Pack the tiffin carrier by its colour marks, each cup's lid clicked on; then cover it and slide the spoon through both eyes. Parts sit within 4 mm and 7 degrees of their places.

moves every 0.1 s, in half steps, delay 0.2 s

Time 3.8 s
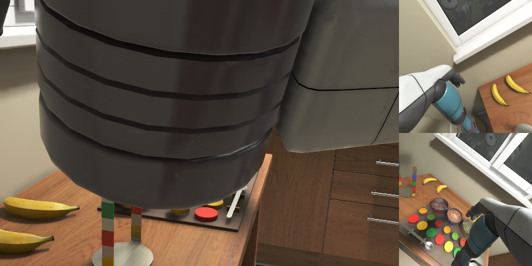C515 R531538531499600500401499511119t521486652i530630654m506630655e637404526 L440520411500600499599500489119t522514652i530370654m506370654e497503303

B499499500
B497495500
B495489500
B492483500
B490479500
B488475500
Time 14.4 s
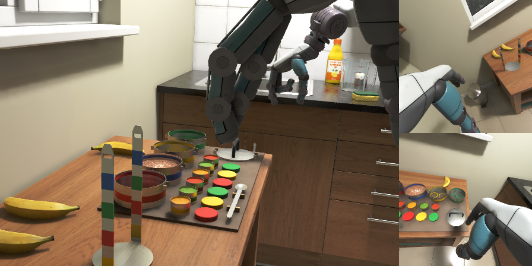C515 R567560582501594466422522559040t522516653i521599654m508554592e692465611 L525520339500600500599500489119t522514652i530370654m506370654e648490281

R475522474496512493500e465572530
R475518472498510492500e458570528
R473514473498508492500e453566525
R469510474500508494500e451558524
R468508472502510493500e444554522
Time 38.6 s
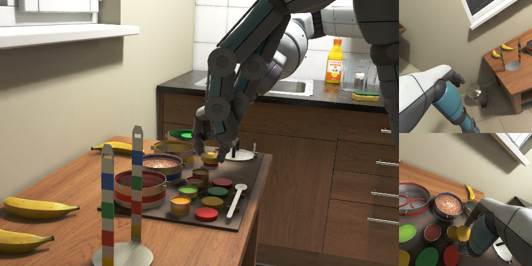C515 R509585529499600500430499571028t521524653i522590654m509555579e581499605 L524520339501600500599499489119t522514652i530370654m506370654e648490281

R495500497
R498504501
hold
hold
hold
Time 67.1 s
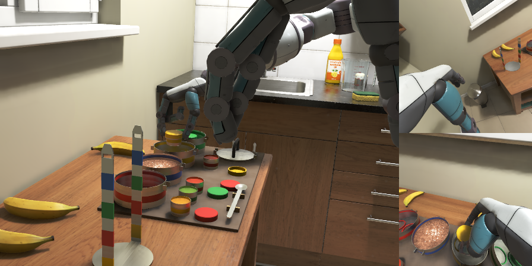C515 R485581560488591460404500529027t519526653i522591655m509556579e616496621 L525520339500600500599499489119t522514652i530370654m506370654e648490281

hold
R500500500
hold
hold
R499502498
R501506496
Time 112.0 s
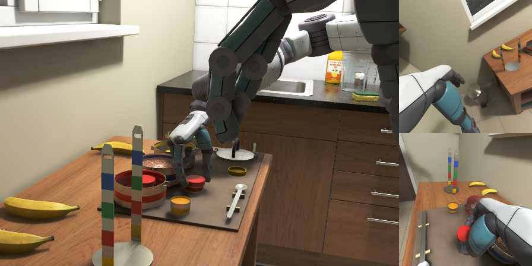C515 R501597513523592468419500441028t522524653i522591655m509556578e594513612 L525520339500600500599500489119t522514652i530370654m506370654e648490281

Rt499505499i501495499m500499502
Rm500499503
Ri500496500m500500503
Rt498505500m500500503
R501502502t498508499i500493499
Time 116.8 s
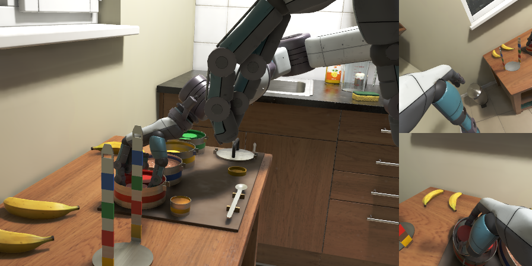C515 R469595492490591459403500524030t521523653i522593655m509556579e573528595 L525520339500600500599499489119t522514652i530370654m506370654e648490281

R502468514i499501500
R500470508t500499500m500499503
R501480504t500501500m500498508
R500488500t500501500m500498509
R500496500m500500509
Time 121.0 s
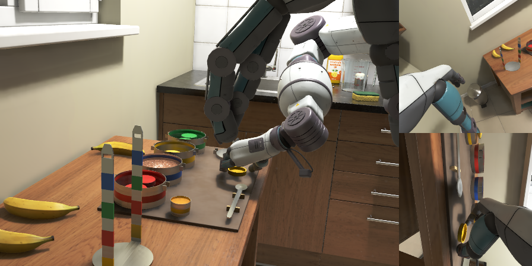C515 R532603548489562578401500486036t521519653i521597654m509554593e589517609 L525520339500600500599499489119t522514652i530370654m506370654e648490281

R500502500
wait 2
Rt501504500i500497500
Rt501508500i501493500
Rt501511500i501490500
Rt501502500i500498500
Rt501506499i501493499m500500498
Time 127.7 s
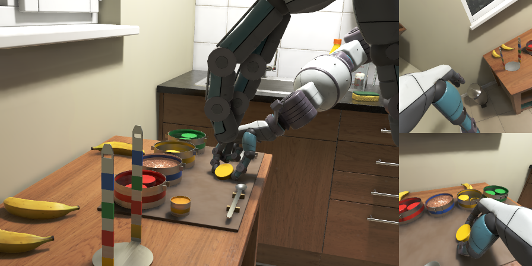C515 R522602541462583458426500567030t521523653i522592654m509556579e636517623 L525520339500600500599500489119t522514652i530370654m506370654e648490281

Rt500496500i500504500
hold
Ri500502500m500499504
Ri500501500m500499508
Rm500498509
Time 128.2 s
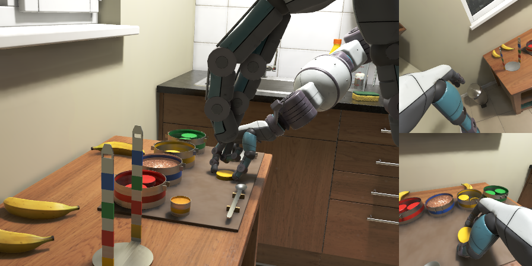C515 R522602541462583458426500567036t521520653i522596654m509556579e636517623 L525520339500600500599500489119t522514652i530370654m506370654e648490281

Rm500500508
Rm500500506
hold
hold
R500498500
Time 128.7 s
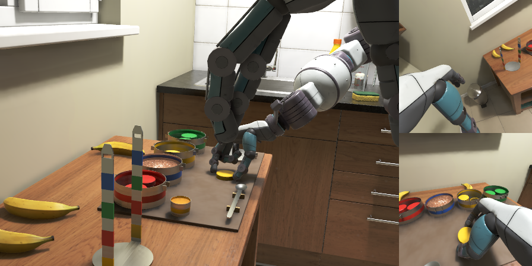C515 R522602541462583458426500567036t521519653i522597654m509554591e636517623 L525520339500600500599500489119t522514652i530370654m506370654e648490281

R500494500503500497500
R497490499512500490500
R497486497521500481500
R496488493531500473500
R495492491538500467500
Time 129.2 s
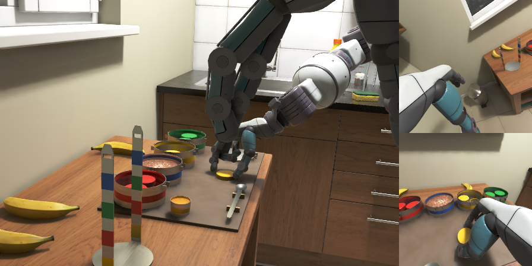C515 R522600541466587463426500567036t521519653i522597654m509554592e635517623 L525520339500600500599500489119t522514652i530370654m506370654e648490281

R495494491541500464500e403520478
R496492493537498465500
R496494495529500472500
R498496494519500481500
R499498498510500491500
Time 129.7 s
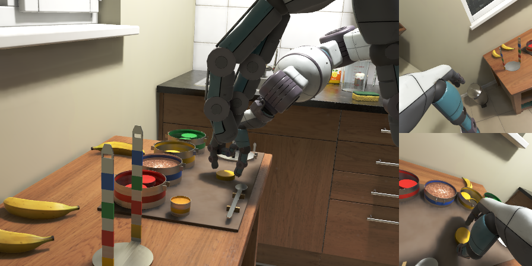C515 R523599540496600495426500567036t521519653i522597654m509554592e611523617 L524520339501600499599499489119t522514652i530370654m506370654e648490281

hold
R500500500502500499500
hold
hold
hold
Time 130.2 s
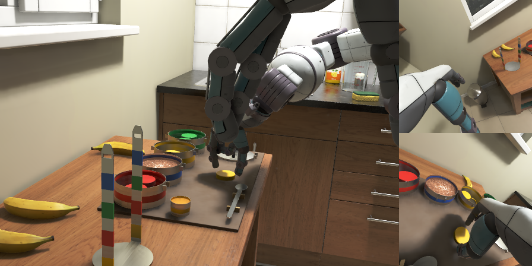C515 R523598540500600500426500567036t521519653i522597654m509554592e607524616 L525520339500600500599500489119t522514652i530370654m506370654e648490281

R500506500
R500510500
R500514500
R498516501
R498516501
R500510500t500502500i499499500
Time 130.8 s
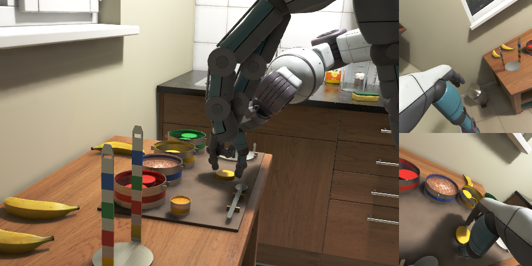C515 R523600540500600500426500567036t521519653i522597654m509554592e607525615 L525520339500600500599500489119t522514652i530370654m506370654e648490281

Rt500505500i500495500
R502504499t500508500i500492500
Rt500505500i501493500
Ri501495500
Rt501508499i502490499m500500497
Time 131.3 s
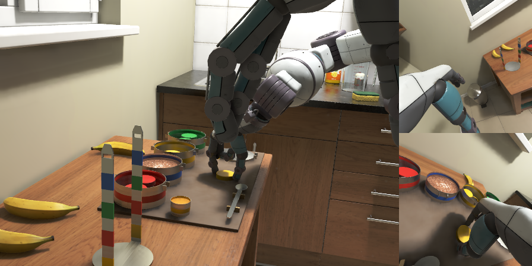C515 R522602540500600501426499567029t521524653i521595655m509554592e607526615 L525520339500600500599500489119t522514652i530370654m506370654e648490281

Rt501514497i502484497m500499496
Rt501513498m500500496
Rt501513498i502483498m500500496
Ri502484498m500500496
Rm500500496
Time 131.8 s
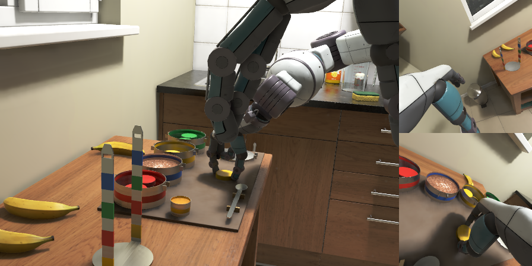C515 R522602540499600501426499567026t522527653i522593654m509554588e607526615 L525520339500600500599500489119t522514652i530370654m506370654e648490281

Ri502484497m500500496
hold
R499502498m500500496
R497496490499498498500
R491484478500494500500
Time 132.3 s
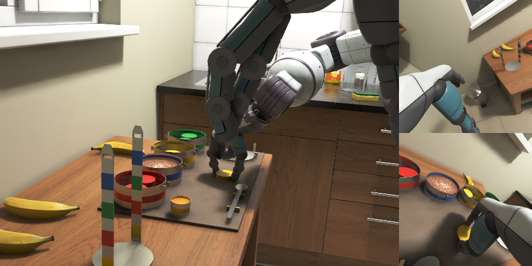C515 R522602540500600501426499567026t522527653i522592655m509554581e607526615 L525520339500600500599500489119t522514652i530370654m506370654e648490281

R479462459500488500500t501514497m500502499e467492489
R470446438500482500500e451488484
R460440418500478500500e433492473
R455444403499474498500e421500462
R450456394499470498500e413500452
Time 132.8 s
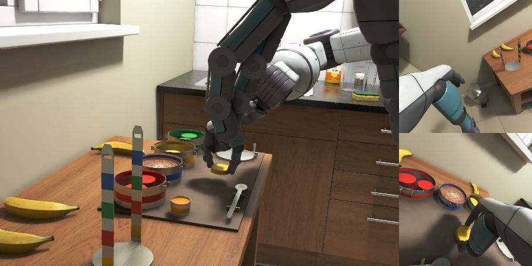C515 R516592527499600501418499557027t522526653i522592654m509556579e596524610 L525520339500600499599499489119t522514652i530370654m506370654e648490281

R448472388498468501500e416506447
R445480385499468503500e416508439
R446484387498468501500e418506434
R450488394498470501500e428504439
R459494410498476501500e440502443
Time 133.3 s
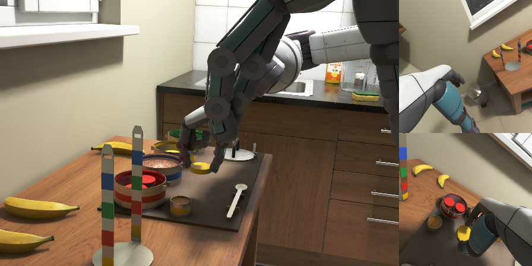C515 R503584500500600501406500533027t522526653i522592654m509556579e577525598 L525520339500600499599499489119t522514652i530370654m506370654e648490281

R471500436499482503500
R482504464499488503500
R493508485
R497506497
hold
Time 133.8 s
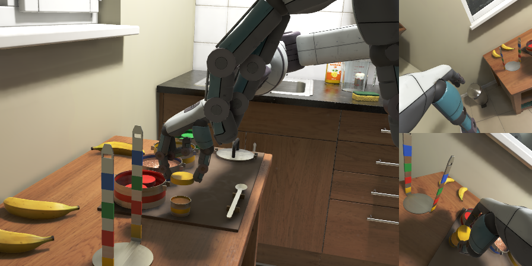C515 R494583481500600500401500515027t522526653i522592654m509556579e562526585 L525520339500600500599499489119t522514652i530370654m506370654e648490281

hold
hold
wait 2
R501504502
R501512502
R500524500
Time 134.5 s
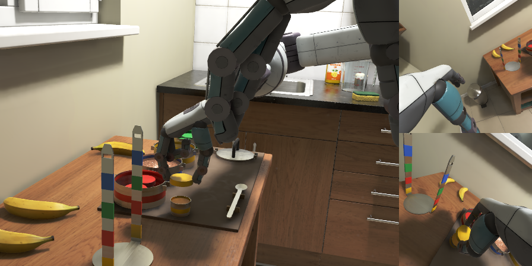C515 R494584481499600500401499516027t522526653i522592654m509556579e562527585 L525520339500600500599500489119t522514652i530370654m506370654e648490281

R500534500
R500540500
R498540501e503514497
R498532501
R500522500
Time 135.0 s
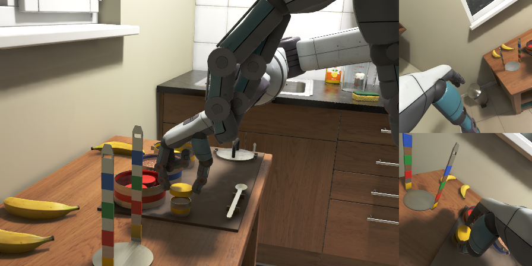C515 R494592481500600500401500516027t522526653i522592654m509556579e563531584 L525520339500600500599500489119t522514652i530370654m506370654e648490281

R502514499
R502512499
hold
hold
hold
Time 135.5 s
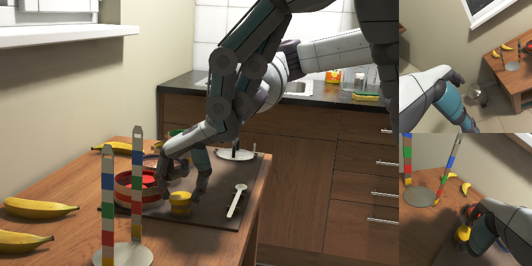C515 R494595481499600500401499516027t521526653i522592654m509556579e564532584 L525520339500600500599500489119t522514652i530370654m506370654e648490281

R500500500
R501494502
R503490501
R502488499
R502498499
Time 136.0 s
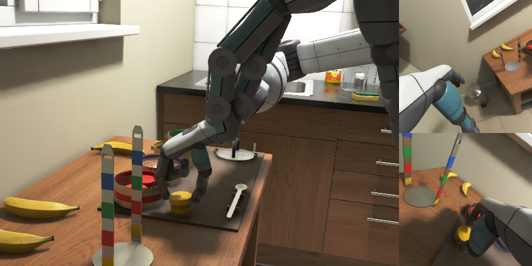C515 R494595481500600500401500516027t521526653i522592654m509556579e564532584 L525520339500600500599499489119t522514652i530370654m506370654e648490281

R502510499
R500514500
R500512500
hold
R500510500
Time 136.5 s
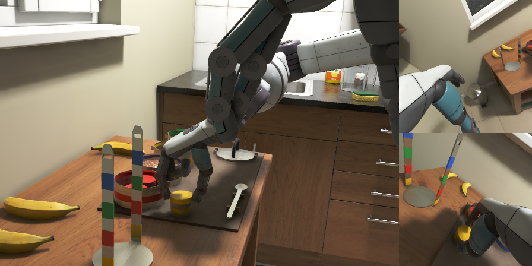C515 R494595481499600500401499516027t521526653i522591654m509556579e564533584 L525520339500600500599500489119t522514652i530370654m506370654e648490281

hold
R500508500
hold
R500504500
R500498500
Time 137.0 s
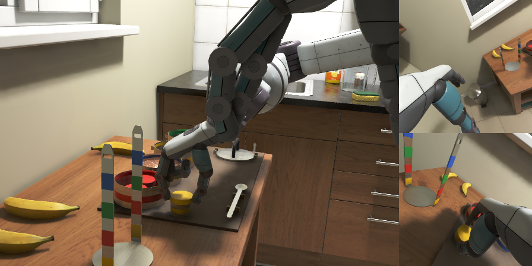C515 R494595481499600500401499516027t521526653i522591654m509556579e564533584 L525520339500600500599500489119t522514652i530370654m506370654e648490281

R500494500e496488501
R498490501
hold
R500506500
R500514500
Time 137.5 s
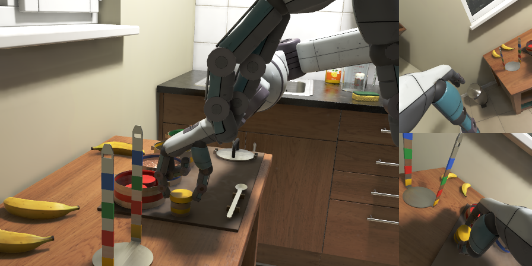C515 R494594481499600500401499516027t521526653i522591654m509556579e563531584 L525520339500600500599500489119t522514652i530370654m506370654e648490281

R500514500
hold
R501508502
hold
hold
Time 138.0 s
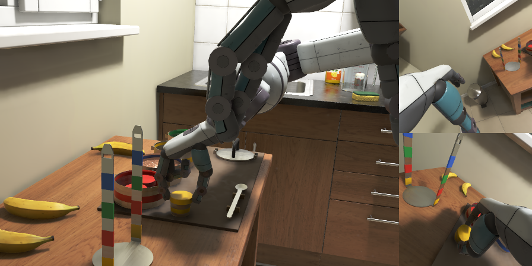C515 R494595481499600500401499516027t521526653i522591654m509556579e564532584 L525520339500600500599500489119t522514652i530370654m506370654e648490281

hold
R500500500
R500492500
R498476501
R498458501
R500452500e492474502
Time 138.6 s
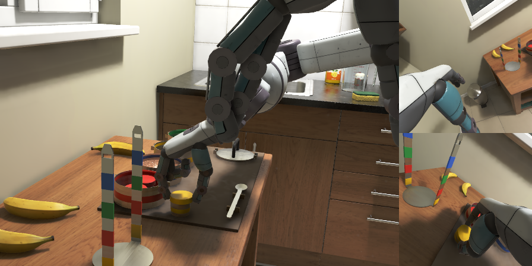C515 R494594481499600500401499516027t521526653i522591654m509556579e564532584 L525520339500600500599499489119t522514652i530370654m506370654e648490281

R500458500e492474502
R500472500
R500486500
hold
R500502500
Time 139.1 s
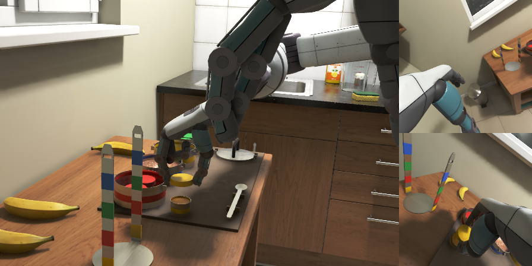C515 R494584481499600500401499516027t521526653i522591654m509556579e563527585 L525520339500600500599500489119t522514652i530370654m506370654e648490281

R500504500
hold
hold
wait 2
R500504500
R500512500
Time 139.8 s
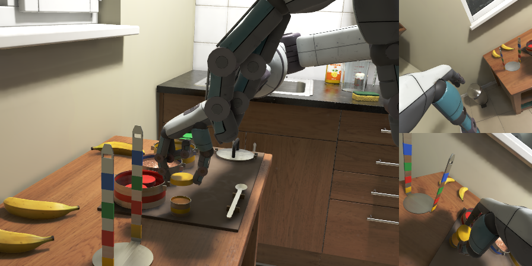C515 R494584481499600500401499516027t521526653i522591654m509556579e562527585 L525520339500600500599500489119t522514652i530370654m506370654e648490281

R499524498
R499534498
R500540500
R498540501e504514499
R500532500
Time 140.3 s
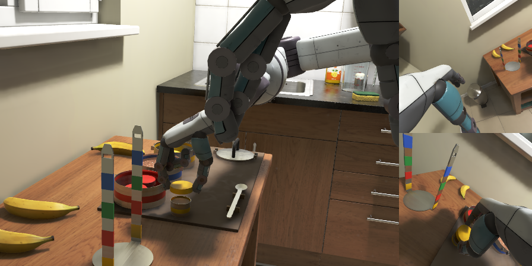C515 R494590481500600500401500516027t521526653i522591654m509556579e563530585 L525520339500600500599500489119t522514652i530370654m506370654e648490281

R500522500
R502512499
R500506500
hold
hold
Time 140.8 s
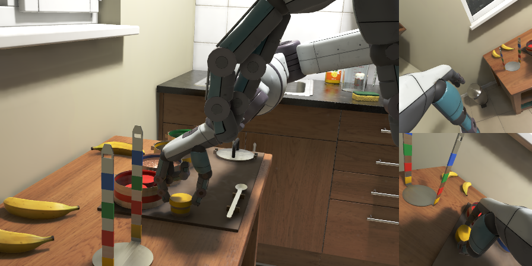C515 R494597481500600500401500516027t521526653i522591654m509556579e564533584 L525520339500600500599500489119t522514652i530370654m506370654e648490281

hold
R500502500t503524495i503477495
R500504500t504534491i505468491
R500508500i505467491
R500514500t504535490i506466490
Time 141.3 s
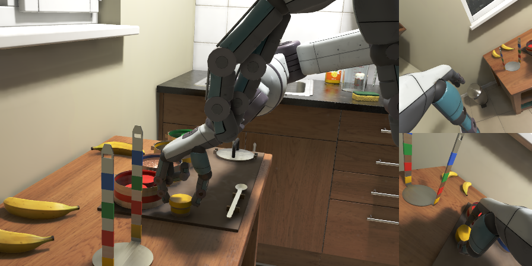C515 R494597481499600500401499516026t522526653i522591654m509556579e564533584 L525520339500600500599500489119t522514652i530370654m506370654e648490281

R500518500i505466490
R501522502
R500522500
R500524500t503535490
R500520500
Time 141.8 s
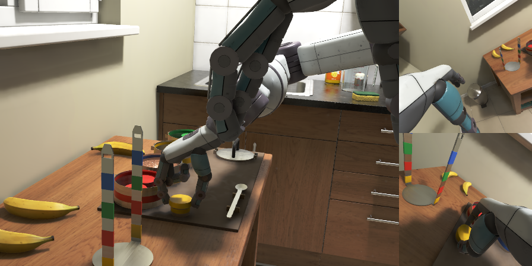C515 R494598481499600500401499516026t522527653i522591654m509556579e564534584 L525520339500600500599500489119t522514652i530370654m506370654e648490281

R501514502
R501510502
R500508500
R500508500
hold
hold
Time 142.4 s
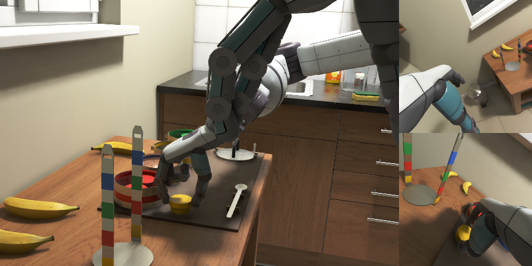C515 R494598481499600500401499516026t522526653i522590654m509556579e564534584 L525520339500600500599500489119t522514652i530370654m506370654e648490281

R499508498508500498500t502529493i504472493m500500499e486492488
R501508496518500496500t501522495i503479496
R500508492532500494500t501515497i502485497
R499508490543500491500t501512498i502488498
R499510490543500491500t501509499i501490499e439484425
R500510492536500493500t501505500i501494500m500500499e450484436
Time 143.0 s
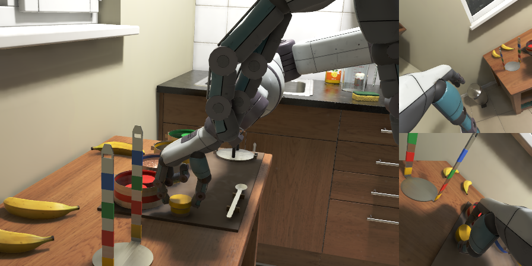C515 R494598481503598521401499516027t521526653i522591654m509556578e555532574 L525520339500600499599500489119t522514652i530370654m506370654e648490281

R501510497524500497500t501503500i500496500m500500502
Rm500499504
R501506502m500499505
hold
Rm500500503
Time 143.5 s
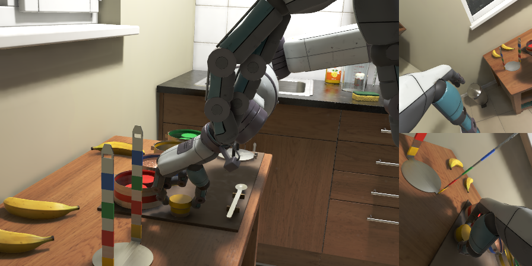C515 R494598480505592538401499516028t521525653i522592655m509555581e548529565 L525520339500600500599499489119t522514652i530370654m506370654e648490281

hold
Rt501505499i501494499m500500502
R501492504t501511498i501489498
R501476510t502517497i502484497m500500498
R497450524i502483497m500500496
R496434541t501517497e515458539
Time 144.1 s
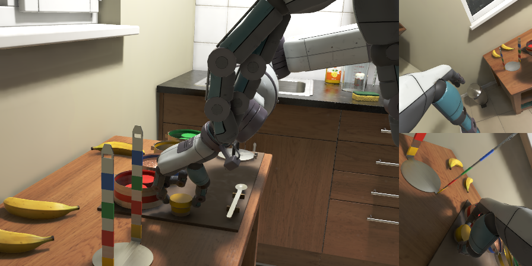C515 R494596481505592538401499516027t522526653i522591654m509555585e548528566 L525520339500600500599499489119t522514652i530370654m506370654e648490281

R494436569500502500500m500500497e529454560
R494448594m500501497e547460577
R492470616497504499500e566472590
R490484627e577476591
R489494631497502499500e581478585
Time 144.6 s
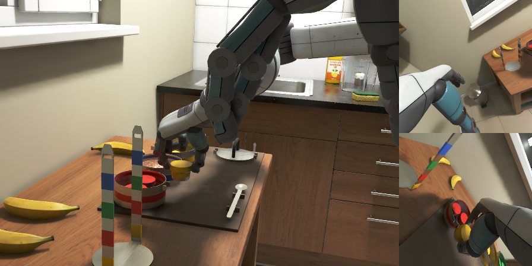C515 R493582502506593537402499517027t522526653i522591654m509556579e559518583 L525520339500600500599500489119t522514652i530370654m506370654e648490281

R489496631498504501500e583482579
R491498631498504501500e586486572
R491496631498502501500e585484563
R491496631498502501500e586482559
R490496629499504503500e581484550
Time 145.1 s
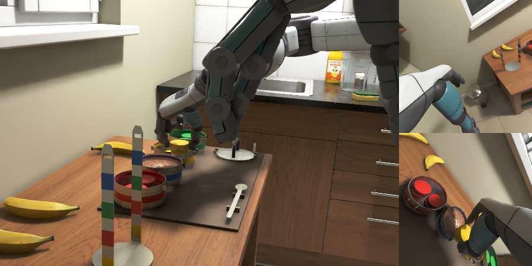C515 R490581538507594535402500520027t522526653i522591654m509556579e582513604 L525520339500600500599500489119t522514652i530370654m506370654e648490281

R491498618499504503500e571488540
R494502600498502501500e558490530
R495506571
R497506543
R498506520
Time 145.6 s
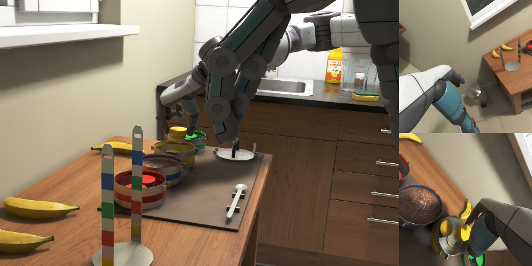C515 R488581567508594533402500522027t522526653i522591654m509556579e599510614 L525520339500600500599500489119t522514652i530370654m506370654e648490281

R499506504
hold
hold
hold
hold
hold
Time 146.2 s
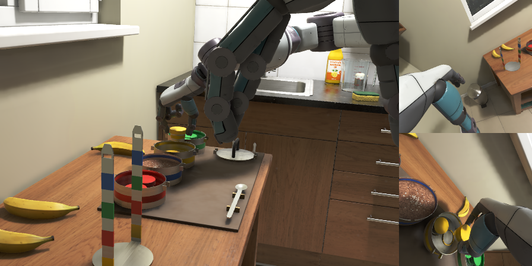C515 R488582569507594533402500522027t522526653i522591654m509556579e600511615 L525520339500600500599500489119t522514652i530370654m506370654e648490281

R500504500
R500512500
R501526502
R501540502
R501546502
R500546500e495508497
R500536500e495506497
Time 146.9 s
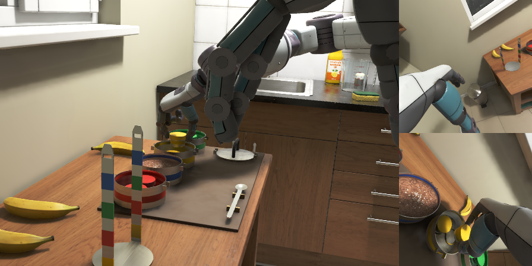C515 R488589570507594533402500522027t522526653i522591654m509556579e600514614 L525520339500600500599500489119t522514652i530370654m506370654e648490281

R500522500
R500514500
R500506500
hold
hold
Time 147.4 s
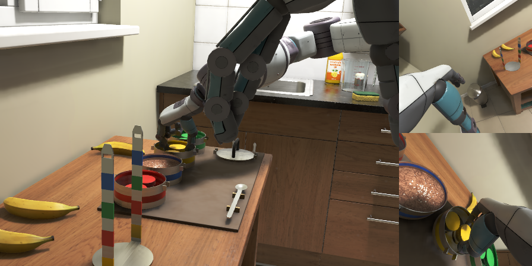C515 R488596570507594533403500522027t521526653i522591654m509556579e598515613 L525520339500600500599500489119t522514652i530370654m506370654e648490281

Rt501513498i502487498
R500500500t500504499i500496499
R499498496t500499500i500501500
R497496490
R495490485t500499500i500501500
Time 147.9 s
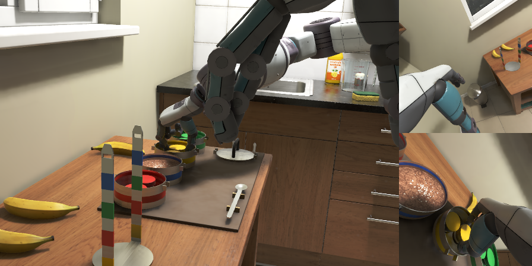C515 R488596570508594533402500522028t521526653i522591654m509556579e599515613 L525520339500600500599500489119t522514652i530370654m506370654e648490281

R496480482
R497466484
R496456489
R498460494t500499500m500499506
R499474498m500498509
